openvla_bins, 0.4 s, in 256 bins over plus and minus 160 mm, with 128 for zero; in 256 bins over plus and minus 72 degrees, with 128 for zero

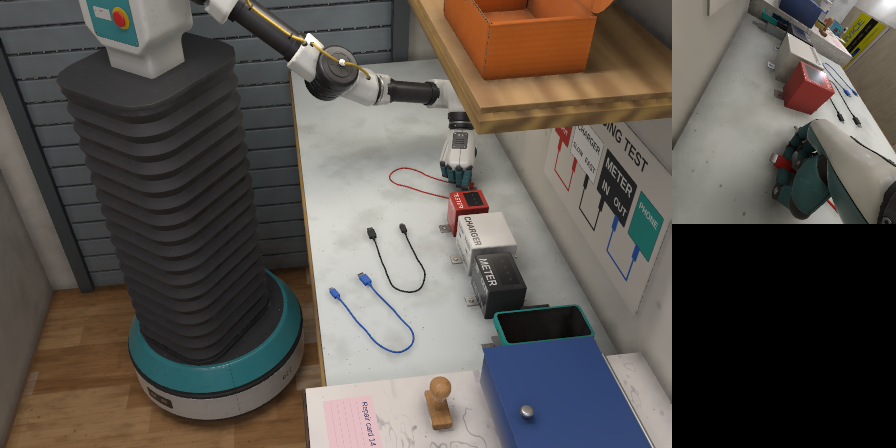R 306 -84 1526, 15 79 60, -28 62 -74, 4, tips 17 33 106, 18 60 108, 6 44 66, -9 40 58, -21 40 53. Base. Camera 907, -4 -77 -63

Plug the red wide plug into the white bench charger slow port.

129 100 119 124 124 120 0 128 126 129 128 129 129 128 129 126 128 129 127 128 129 127 128 128 128
